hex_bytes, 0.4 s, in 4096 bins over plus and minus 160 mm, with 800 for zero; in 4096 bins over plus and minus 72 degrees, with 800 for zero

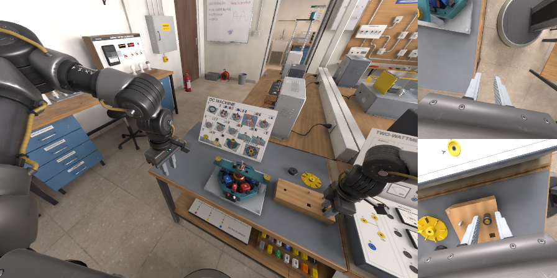R 470 576 243, 1 100 1, -46 1 -89, 34. L -145 414 321, 0 100 0, -51 0 -86, 29. Base. Camera 630, 0 65 76, 100 0 0

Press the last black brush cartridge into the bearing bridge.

8007FD805800800800FFF800800800800800800BD4800800800
